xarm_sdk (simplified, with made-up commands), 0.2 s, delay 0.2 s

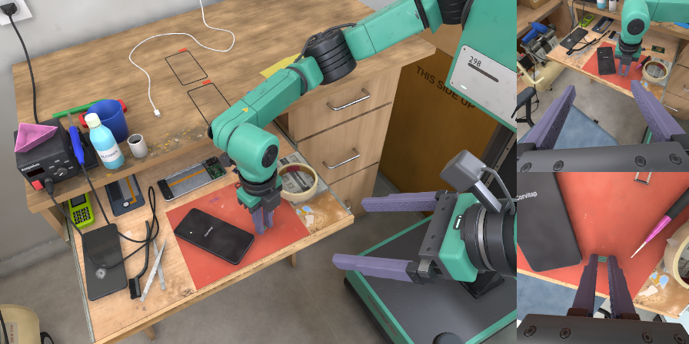R 524 -140 14, 0 0 -100, -96 -27 0, 14. L 491 89 274, 40 -70 -59, -85 -52 5, 80. Camera 690 277 686, -25 -62 -75, -89 45 -8
right.set_servo_cartesian([524.5, -140.1, 13.5, -179.9, -0.1, -74.5])
right.set_gripper_position(146)
left.set_servo_cartesian([490.5, 89.1, 273.6, 175.0, -53.6, -54.3])
left.set_gripper_position(850)

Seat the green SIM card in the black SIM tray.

right.set_servo_cartesian([522.2, -141.8, 12.7, -179.9, 0.0, -63.0])
right.set_gripper_position(150)
left.set_servo_cartesian([490.8, 88.7, 273.5, 175.1, -53.6, -54.4])
